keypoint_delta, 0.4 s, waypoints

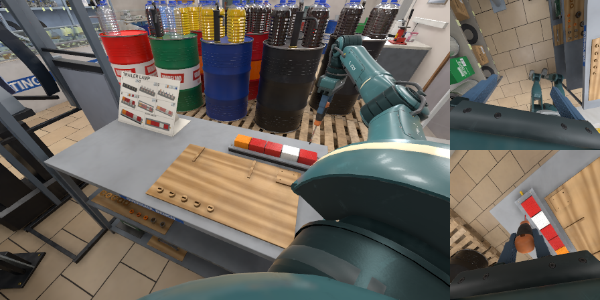R 377 317 622, 1 100 0, -72 1 -69, 31. L -515 119 -33, 1 100 1, 77 -1 64, 110. Base. Head -40 40. Camera 583, 0 65 76, 100 0 0

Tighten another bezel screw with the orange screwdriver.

R497499501494501493508501506 L497502501500499499501500499 B580543536 E500500
